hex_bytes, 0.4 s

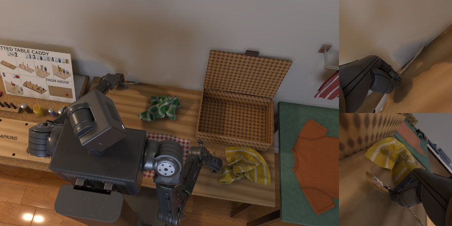R 234 1395 409, 0 100 0, 99 0 -16, 0, tips 9 39 103, 15 42 105, 3 44 105, -10 41 101, -24 41 92. L -271 1395 893, 0 100 0, -15 0 -99, 0, tips 13 -41 102, 17 -47 105, 4 -40 104, -10 -41 102, -23 -41 92. Base. Camera 1420, 1 89 45, 100 -1 0

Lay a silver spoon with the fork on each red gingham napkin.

8027E97177FF7FF7B8FFF8008008008008008008008008008008008007F17FD8027FE812720800800800FFF800800800800800800800800800800800800800800800800800800
